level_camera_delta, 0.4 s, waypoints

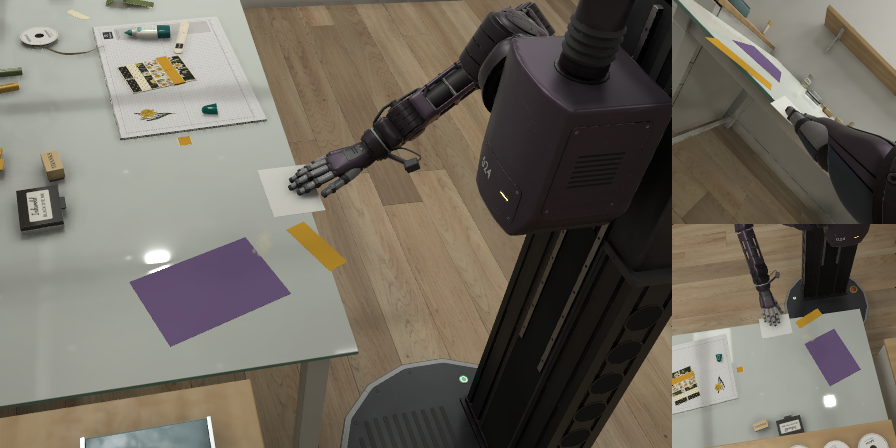R 82 948 1089, -24 96 -10, -89 -27 -38, 25, tips 47 87 63, 23 121 81, 3 129 85, -15 122 82, -33 100 75. Camera 1664, 6 68 73, 100 -9 0

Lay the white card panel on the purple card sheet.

R510490503500500500498t500500500i500499500m501495506r500500501l499502496
